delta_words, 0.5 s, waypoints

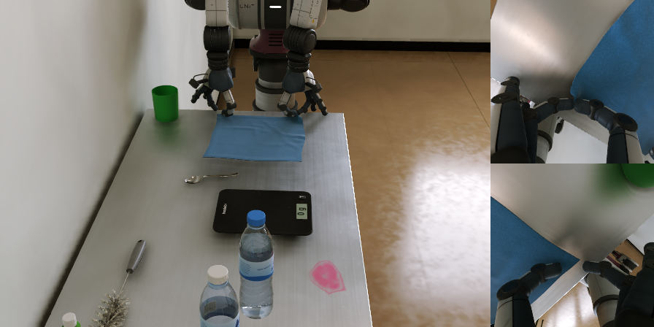R -85 838 1710, 0 100 0, -63 0 78, 29, tips 0 -24 129, 23 102 129, 0 22 131, -23 102 129. L 143 836 1682, -1 100 -1, -87 -1 -50, 0, tips 0 11 128, 23 -86 142, 0 -4 130, -23 -77 145. Camera 1748, -1 51 86, 100 1 0

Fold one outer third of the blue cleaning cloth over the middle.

R left 5 down 9 near 2 tipaway 0 open 1t500500500i500500500m500501500r500500500 L right 0 tipaway 1t500495498i500500500m500510494r500500500
